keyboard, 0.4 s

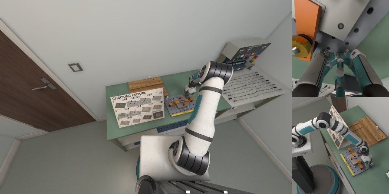R 449 815 632, 17 97 15, 20 -18 96, 12, tips 0 -14 145, 14 -4 144, 9 11 145, -8 11 144, -13 -4 144. Base. Camera 861, 0 81 59, 100 0 0

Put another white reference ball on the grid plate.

> f8 x1
